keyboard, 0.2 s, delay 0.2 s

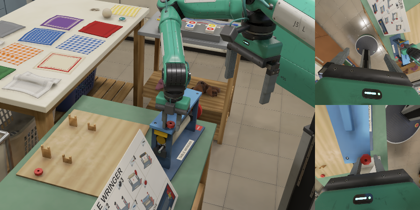R 82 778 1044, 0 100 0, 94 0 -34, 38. L 216 407 708, 0 100 0, -48 0 88, 110. Base. Camera 999, 2 55 83, 100 -4 0

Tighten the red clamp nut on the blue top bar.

R> e19 x38
